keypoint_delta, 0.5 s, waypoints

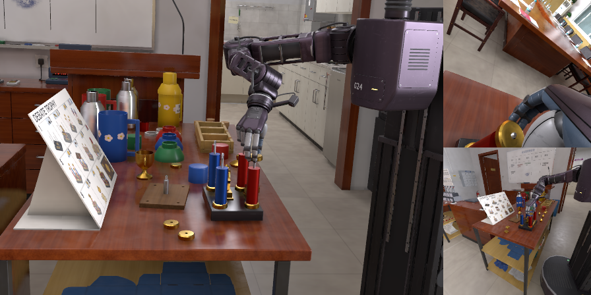R 98 323 1270, 0 100 1, -37 1 -93, 31, tips 12 16 104, 20 60 105, 5 59 105, -8 36 47, -19 35 42. Base. Camera 1245, 1 23 97, 100 -5 0

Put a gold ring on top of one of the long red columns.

R500513500494500485505500514t501509498i499495499m500495498r500500500l500500500 B500500500
